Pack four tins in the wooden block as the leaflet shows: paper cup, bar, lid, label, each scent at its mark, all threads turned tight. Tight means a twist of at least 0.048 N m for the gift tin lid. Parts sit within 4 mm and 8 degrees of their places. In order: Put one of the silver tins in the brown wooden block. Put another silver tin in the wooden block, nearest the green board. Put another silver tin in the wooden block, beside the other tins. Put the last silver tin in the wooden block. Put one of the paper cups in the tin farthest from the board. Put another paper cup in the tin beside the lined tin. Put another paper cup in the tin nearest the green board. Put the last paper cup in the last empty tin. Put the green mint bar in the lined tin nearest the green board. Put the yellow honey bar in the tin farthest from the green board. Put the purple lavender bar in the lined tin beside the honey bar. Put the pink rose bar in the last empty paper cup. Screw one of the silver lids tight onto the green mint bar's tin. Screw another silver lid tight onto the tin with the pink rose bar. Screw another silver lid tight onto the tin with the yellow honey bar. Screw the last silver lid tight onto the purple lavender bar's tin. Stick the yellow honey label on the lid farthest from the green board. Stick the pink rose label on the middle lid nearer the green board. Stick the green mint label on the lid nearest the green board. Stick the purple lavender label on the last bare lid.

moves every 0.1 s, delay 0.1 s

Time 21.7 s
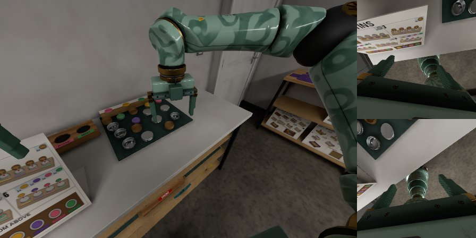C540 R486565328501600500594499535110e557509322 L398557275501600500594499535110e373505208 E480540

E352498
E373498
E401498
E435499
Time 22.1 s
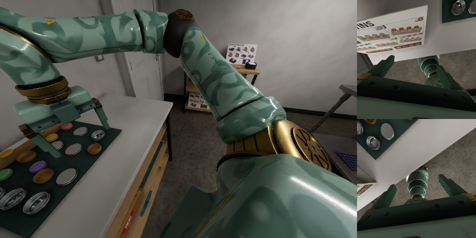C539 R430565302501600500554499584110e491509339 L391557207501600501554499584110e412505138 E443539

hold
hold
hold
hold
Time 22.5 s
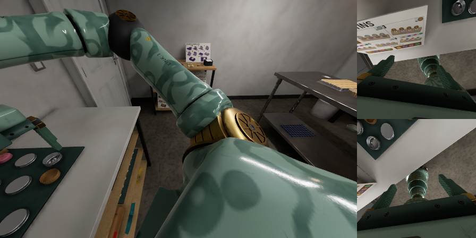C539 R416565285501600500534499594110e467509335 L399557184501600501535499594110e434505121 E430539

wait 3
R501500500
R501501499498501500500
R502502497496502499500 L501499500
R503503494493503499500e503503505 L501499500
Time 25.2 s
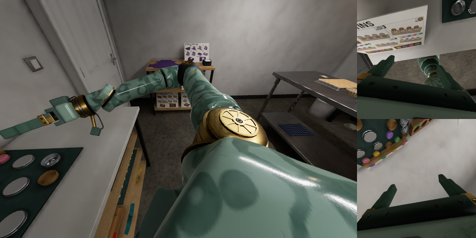C539 R394561314413515452535450421110e506540365 L399557184501600501534499594110e435505121 E430539

R534572580467545464500e541514502
R552578572468544463500e542513499
R571577567467546462500
R590571565466550464500
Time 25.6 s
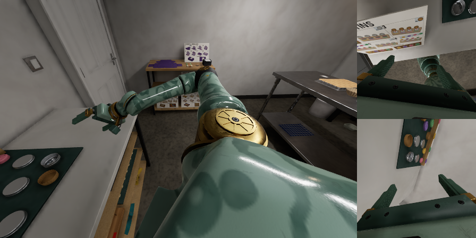C539 R410590346414550495457421457110e523545366 L399557184501600501534499594110e435505121 E430539

R602559561467554469500
R605543552470555475500
R604533539473553480500e554501480
R599526525476550482500e551501476
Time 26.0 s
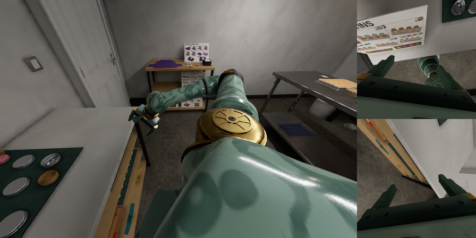C539 R451612369448584517426446539110e546546361 L399557184501600501534499594110e435505121 E430539

R593521512479546484500e543502475
R586516502481543485500e537501475
R577512495484538487500e533499475
R567508490486533488500e529499476
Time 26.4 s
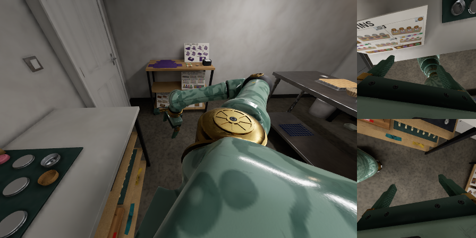C539 R488620373478597514461478589110e565546350 L399557184501600501534499594110e435505121 E430539

R557505488488529490500e523501478
R546503488491524492500e518501481
R537502490493519493500e514498485
R528501491494514494500e510499489
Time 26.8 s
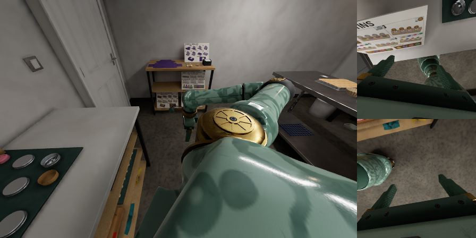C539 R510622368495600505496495600110e576547341 L399557184501600501534499594110e435505121 E430539

R519500494496510496500e507499492
R511500496498506498500e505500494
Re501501498
hold
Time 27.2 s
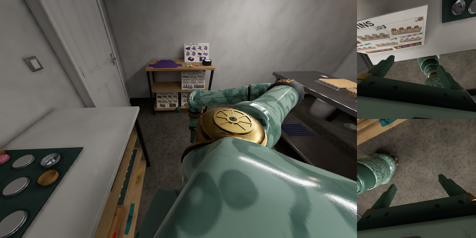C539 R517622366500600500509500600110e579546337 L399557184501600501534499594110e435505121 E430539

hold
R501499502500500500468
R502499504
R502499503
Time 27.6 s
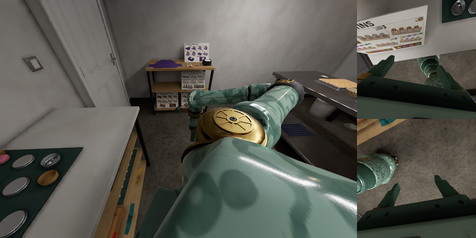C539 R517622366500600500509500600078e579546337 L399557184501600501534499594110e435505121 E430539

R501500501500500499500
hold
hold
hold
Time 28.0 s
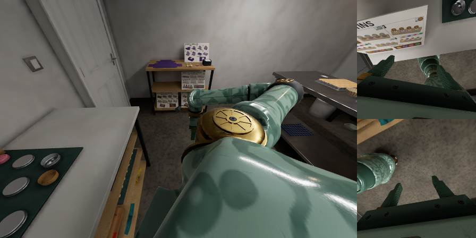C539 R517622367501600500509500600078e579546337 L399557184501600501534499594110e435505121 E430539

hold
B500500502
B501501507
B502502515
B503502524
B504503532
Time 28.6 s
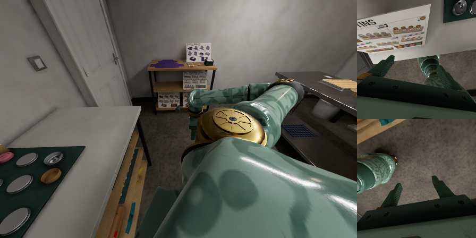C539 R517622367501600500509500600078e579546337 L399557184501600501534499594110e435505121 E430539

B506504540
B507505547
B507506555
B508507561
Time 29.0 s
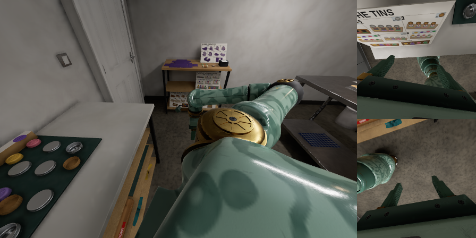C539 R517622367501600500509500600078e579546337 L399557184501600501534499594110e435505121 E430539

B509507567
B509507571
B510508577
B510509580
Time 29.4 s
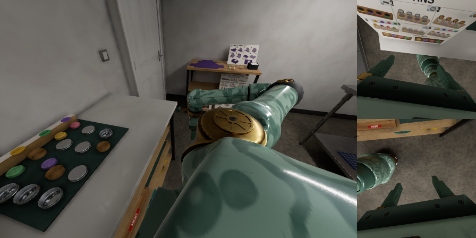C539 R517622367501600500509500600078e579546337 L399557184501600501534499594110e435505121 E430539

B511510584
B511510586
B511509587
B511509587
